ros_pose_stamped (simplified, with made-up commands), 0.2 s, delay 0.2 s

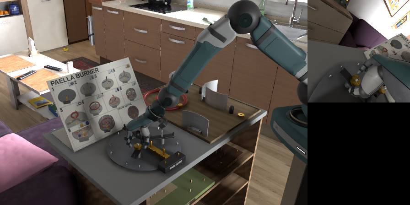R 612 -205 66, 0 0 -100, 93 -37 0, 25, tips 14 18 124, 16 71 125, 6 44 65. Base. Camera 778 742 751, -21 -86 -46, -97 23 1
pose: {position: {x: 0.6124, y: -0.2053, z: 0.0661}, orientation: {x: 0.828, y: 0.560, z: 0.000, w: 0.001}}
gripper: {position: 0.0249}
thumb: {thumb_x: 0.0144, thumb_y: 0.0180, thumb_z: 0.1241}
index: {index_x: 0.0156, index_y: 0.0715, index_z: 0.1254}
middle: {middle_x: 0.0065, middle_y: 0.0443, middle_z: 0.0655}
base: {forward: 0.0000, left: 0.0000, turn_left: 0.000}

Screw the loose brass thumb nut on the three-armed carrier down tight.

pose: {position: {x: 0.6096, y: -0.2053, z: 0.0640}, orientation: {x: 0.828, y: 0.561, z: 0.001, w: 0.001}}
gripper: {position: 0.0238}
thumb: {thumb_x: 0.0150, thumb_y: 0.0196, thumb_z: 0.1241}
index: {index_x: 0.0157, index_y: 0.0728, index_z: 0.1256}
middle: {middle_x: 0.0065, middle_y: 0.0434, middle_z: 0.0739}
base: {forward: 0.0000, left: 0.0000, turn_left: -0.001}
